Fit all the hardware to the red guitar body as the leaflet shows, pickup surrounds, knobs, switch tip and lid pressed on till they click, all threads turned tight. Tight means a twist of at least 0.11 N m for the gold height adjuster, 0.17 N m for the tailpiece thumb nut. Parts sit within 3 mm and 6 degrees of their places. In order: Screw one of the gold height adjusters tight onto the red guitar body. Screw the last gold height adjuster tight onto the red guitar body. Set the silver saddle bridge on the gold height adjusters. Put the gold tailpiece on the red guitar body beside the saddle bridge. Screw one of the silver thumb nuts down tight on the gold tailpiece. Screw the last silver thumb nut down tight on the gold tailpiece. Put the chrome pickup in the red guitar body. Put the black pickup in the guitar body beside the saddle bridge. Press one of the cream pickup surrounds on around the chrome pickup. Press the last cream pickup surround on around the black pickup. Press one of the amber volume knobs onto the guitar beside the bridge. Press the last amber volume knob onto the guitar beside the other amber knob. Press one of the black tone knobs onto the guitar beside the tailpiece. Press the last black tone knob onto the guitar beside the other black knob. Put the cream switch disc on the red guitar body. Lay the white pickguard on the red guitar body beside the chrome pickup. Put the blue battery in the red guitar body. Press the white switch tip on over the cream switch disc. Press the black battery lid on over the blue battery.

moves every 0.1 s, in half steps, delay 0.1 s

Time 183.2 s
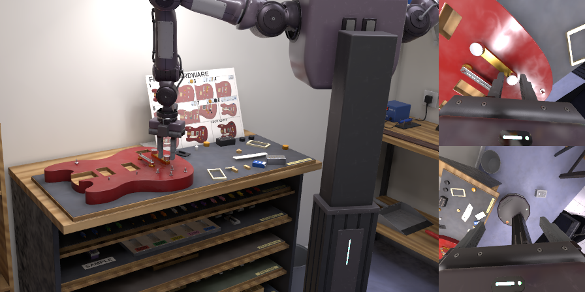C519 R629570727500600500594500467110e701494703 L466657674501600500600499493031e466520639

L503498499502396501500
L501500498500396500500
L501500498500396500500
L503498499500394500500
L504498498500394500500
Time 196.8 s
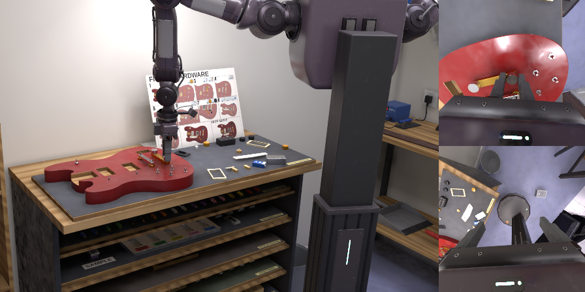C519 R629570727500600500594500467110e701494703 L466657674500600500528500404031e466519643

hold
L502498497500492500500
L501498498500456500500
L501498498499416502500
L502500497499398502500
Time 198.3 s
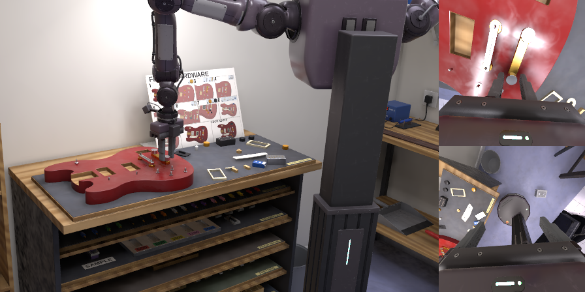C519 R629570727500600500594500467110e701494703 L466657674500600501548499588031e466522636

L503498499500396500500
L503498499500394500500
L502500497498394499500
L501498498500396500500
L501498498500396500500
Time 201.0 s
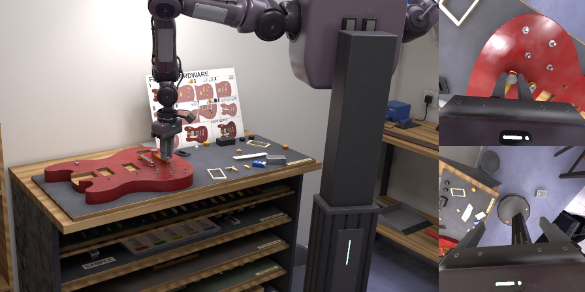C519 R629570727500600500594500467110e701494703 L465657674500600500448500414021e467525632

L503500499500588500500
L503500499500604500500
L503500499500604500500
L503500499500604500500
L503500499500606500500
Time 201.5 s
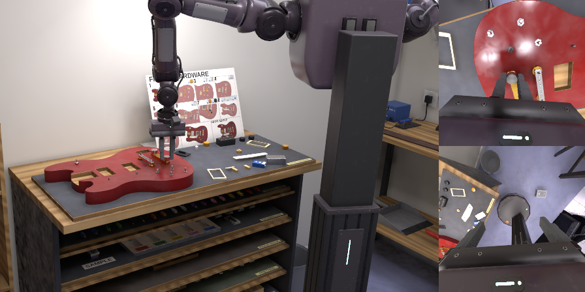C519 R629570727500600500594500467110e701494703 L466657674500600500400500490021e466525633

L503500499501606498500
L503500499501606498500
L503500499500604500500
L503500499500604500500
L503500499500604500500
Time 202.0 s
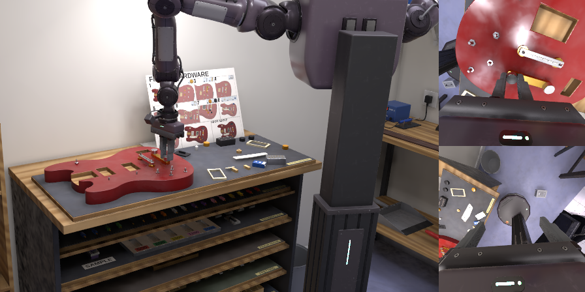C519 R629570727500600500594500467110e701494703 L466657674500600500438500579021e466524634

L503500499500606500500
L503500499501606498500
L502500501501604498500
L502500501500604500500
L502500501502606501500
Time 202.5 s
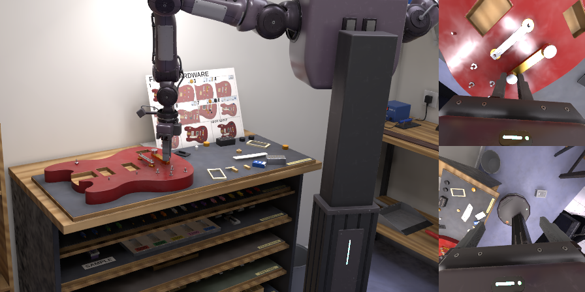C519 R629570727500600500594500467110e701494703 L466657674500600499533501594021e466523636

L502500501503606499500
L502500501501604498500
L502500501500604500500
L502500501503606499500
L502500501503606499500
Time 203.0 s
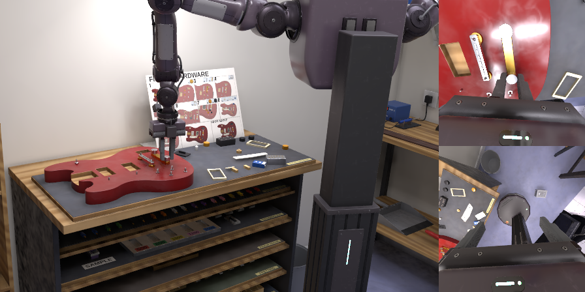C519 R629570727500600500594500467110e701494703 L466657673500600500598500522021e466521638

L502500501500604500500
L502500501500604500500
L502500501501606498500
L503498502501606498500
L504498501501602498500
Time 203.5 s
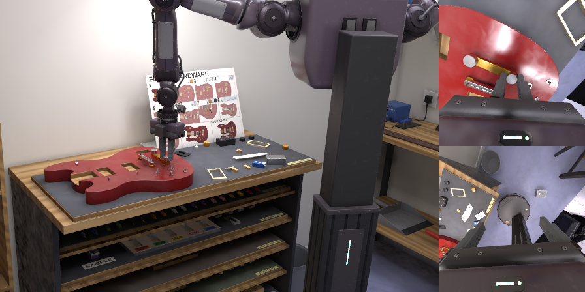C519 R629570727500600500594500467110e701494703 L466657674500600499564500423021e466520641

L504498501501584498500
L504498501500562500510
L504498501500534500500
L504498501501512498500
hold
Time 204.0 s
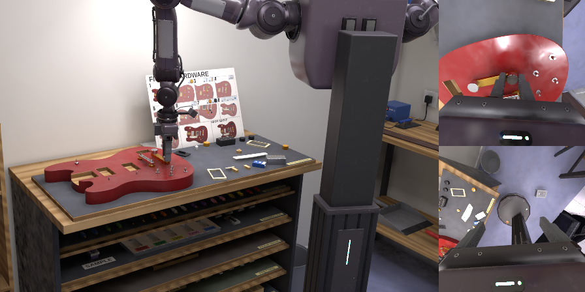C519 R629570727500600500594500467110e701494703 L466657674500600500529500404031e466519643

L501498496500492500500
L501498496499454502500
L501498498499416502500
L503500499500400500500
L501500498502396501500
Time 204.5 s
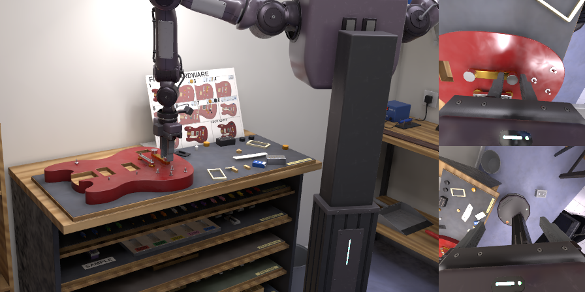C519 R629570727500600500594500467110e701494703 L466658674500600500573499432031e466520641

L502498497500396500500
L504498498500396500500
L503498499500396500500
L503498499500396500500
L501498498499396502500
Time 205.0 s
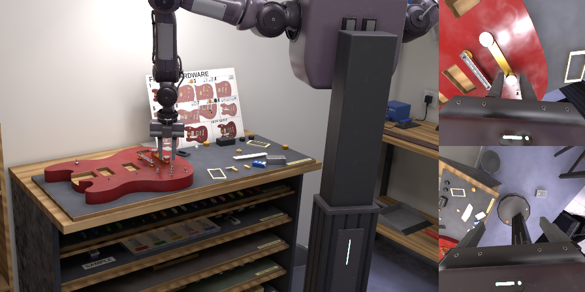C519 R629570727500600500594500467110e701494703 L466658674501600500597499525031e466521638

L502498497499396502500
L502498497500396500500
L503498499500396500500
L501498498500396500500
L501498498499396502500
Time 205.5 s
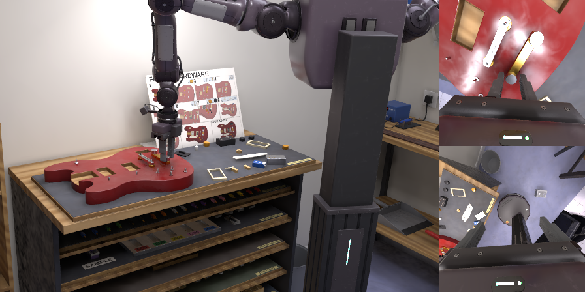C519 R629570727500600500594500467110e701494703 L466657674500600500522500598031e466523636

L504500498499396502500
L503500499500398500500
L501498498500396500500
L501496498500396500500
L504498498500396500500
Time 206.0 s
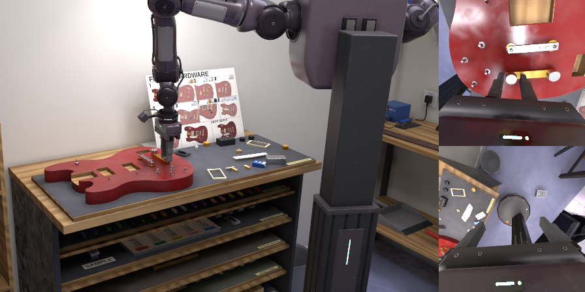C519 R629570727500600500594500467110e701494703 L466658674500600500438500578031e466524634

L504498498500396500500
L501498498500396500500
L501498498499396502500
L503498499499396502500
L504500498500396500500
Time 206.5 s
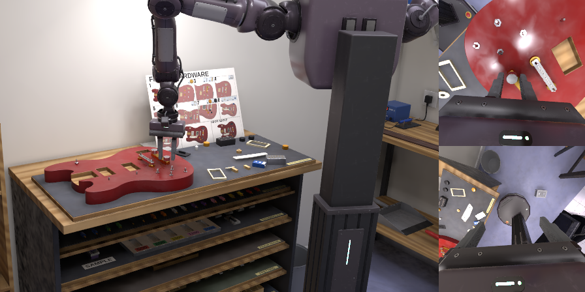C519 R629570727500600500594500467110e701494703 L466658674500600500400500490031e466525633

L501500498500396500500
L501498498500396500500
L503498499500396500500
L504498498500400500500
L504498498500416500500
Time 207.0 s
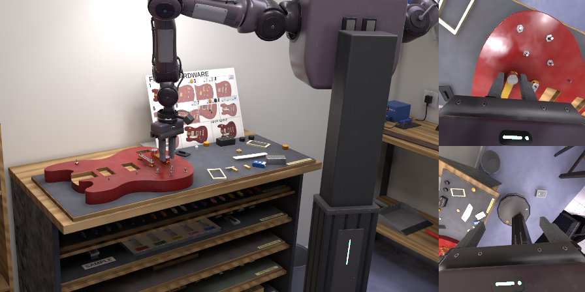C519 R629570727500600500594500467110e701494703 L466658674500600500453500412031e466526632

L501498498500438500500
L503498499502466501500
hold
L501498498
L501498498500500500469
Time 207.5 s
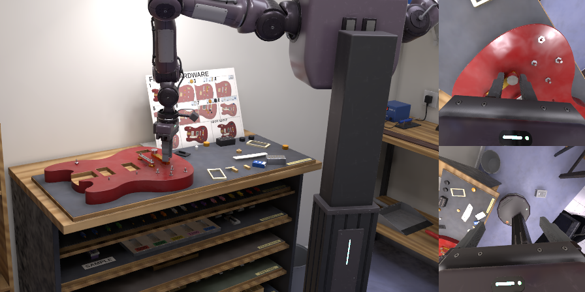C519 R629570727500600500594500467110e701494703 L466658674500600500481500402031e466526632

hold
hold
hold
hold
hold
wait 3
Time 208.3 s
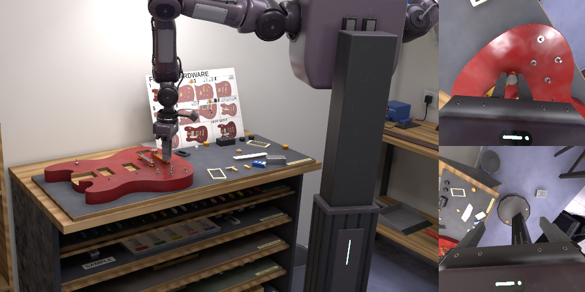C519 R629570727500600500594500467110e701494703 L466658674500600500481500402021e466526632

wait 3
L503498499500546500500
L503498499500590500500
L503498499500604500500
L502498501500606500500
L503498502500606500500
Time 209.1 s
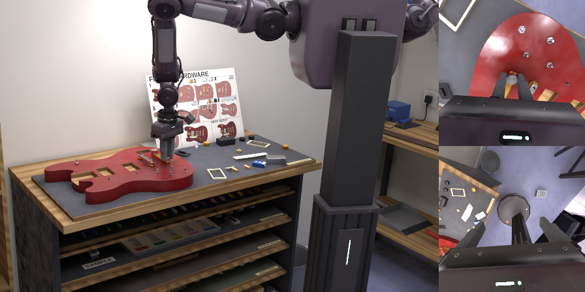C519 R629570727500600500594500467110e701494703 L466658673500600500420500440021e466525633

L503498502500604500500
L503498502501606498500
L503498502501606498500
L504498501502606501500
L504498501502606501500
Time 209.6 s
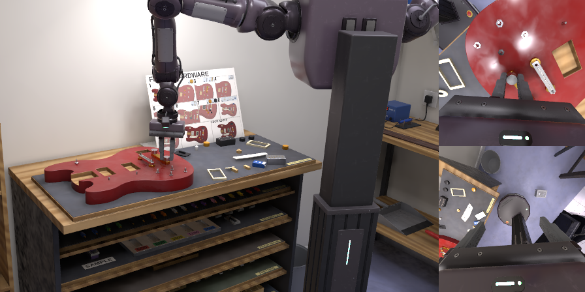C519 R629570727500600500594500467110e701494703 L466658673500600500407500536021e466524634

L504498501501604498500
L504498501501604498500
L504498501500606500500
L504498501500606500500
L504498501501606498500
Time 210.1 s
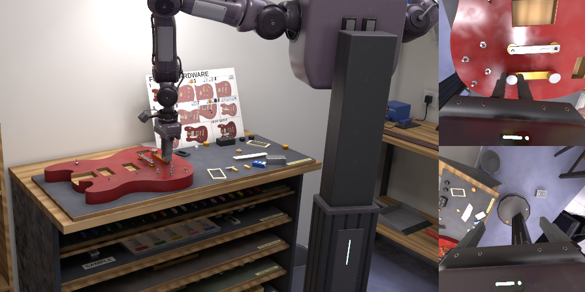C519 R629570727500600500594500467110e701494703 L465658674500600500471500596021e466523636

L504498501501606498500
L504498501500606500500
L504498501500604500500
L504498501501604498500e500500500
L504498501501606498500
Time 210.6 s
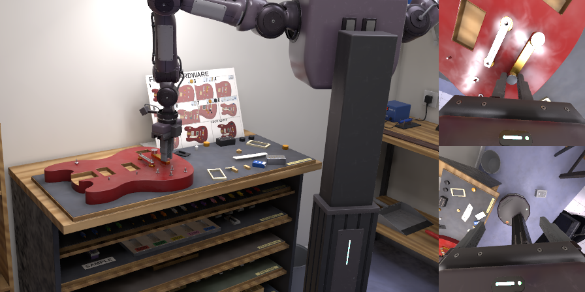C519 R629570727500600500594500467110e701494703 L466658674500600500565500576021e466523637

L504498501501606498500
L504498501501606498500
L504498501501606498500
L503498499501604498500
L503498499501606498500
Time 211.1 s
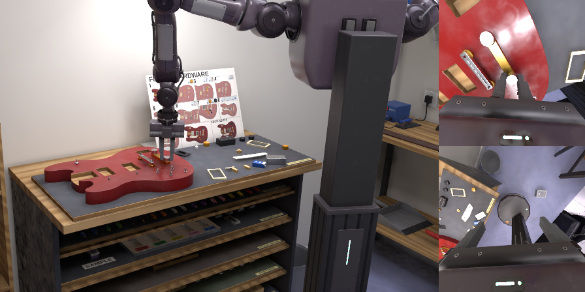C519 R629570727500600500594500467110e701494703 L466658674500600499599500486021e466521639

L504498498500604500500
L502498497502586501500
L502498497500564500500
L499498497500536500500
L501498498
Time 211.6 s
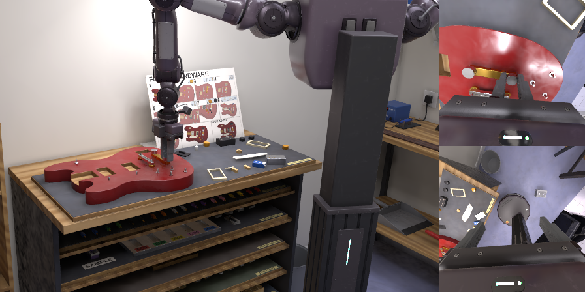C519 R629570727500600500594500467110e701494703 L466658674500600500561500421021e466520641

hold
hold
L501498498500502500510
L501498498500502500508
hold
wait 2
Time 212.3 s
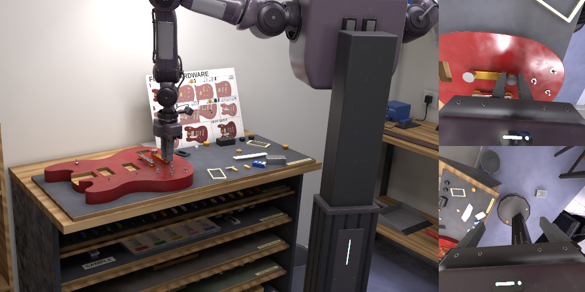C519 R629570727500600500594500467110e701494703 L466658674500600500559500419029e466520641

hold
hold
hold
L504482498
L507468500499500502522
L534466514
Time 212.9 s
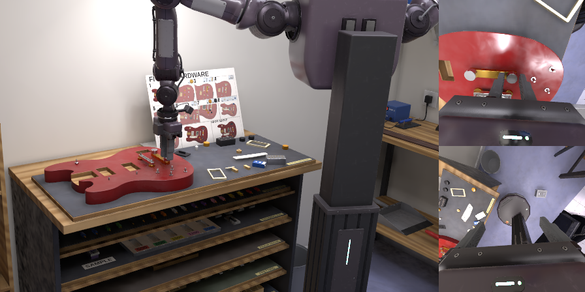C519 R629570727500600500594500467110e701494703 L466655674500600500559500419029e467517642

L566472528500504500500
L587484535500512500500
L600494541500516500500
L606498543500518500500
L606500543500520500500
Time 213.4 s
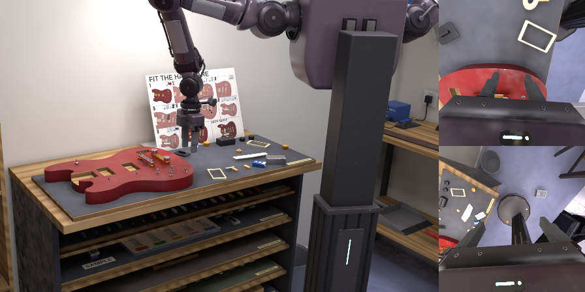C519 R629570727500600500594500467110e701494703 L493651686500600500547500412051e465526640

L602498542500518500500
L598498540500518500500e520680485
L594498540500518500500e534662518
L591498540500518500500e536628551
L585500536499516502500e524580575
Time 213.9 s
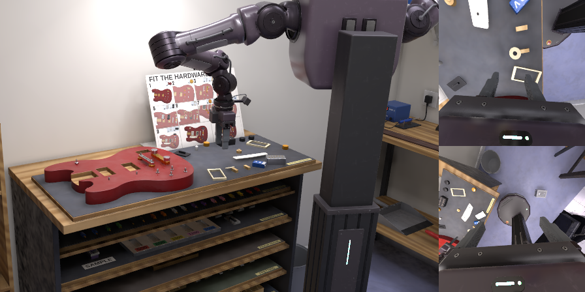C519 R629570727500600500594500467110e701494703 L516651696500600500534500406051e470567641

L574500531499512502500e510530592
L564500527500510500500e508504592
L564498527500512500500e511498597
L578498531500514500500e525498616
L591502537500518500500e543498628
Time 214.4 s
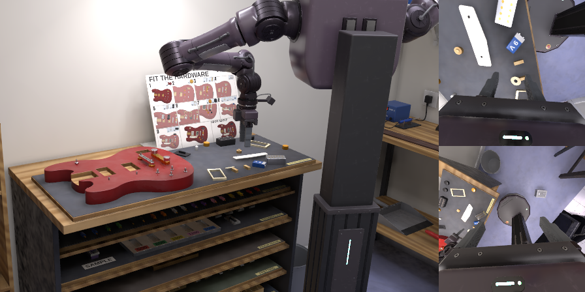C519 R629570727500600500594500467110e701494703 L536651705500600500522500402051e475571669

L600508541500518500500e559496630
L602516542500518500500e572488626
L587528535500514500500e570486603
L567540526500510500500e562492573
L537540513e540492544
